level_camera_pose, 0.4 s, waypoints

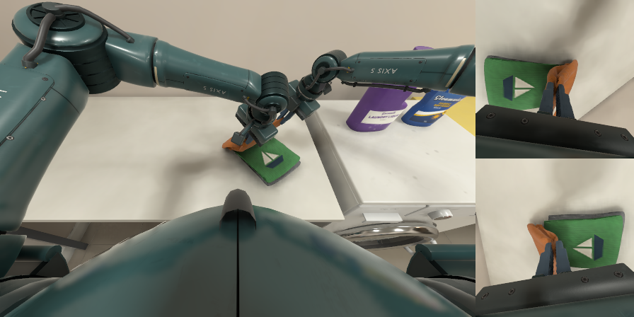R 158 358 456, -30 93 23, 59 37 -72, 7. L 31 357 359, -17 92 34, -59 -37 71, 7. Base. Head 0 52. Camera 1306, 0 79 62, 100 0 0
R539589364470593523559537428007 L508589340483592534441463571007 B500500500 E500500

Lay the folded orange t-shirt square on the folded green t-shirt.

R550604351466590528557544430007 L518604327478589540443456569006
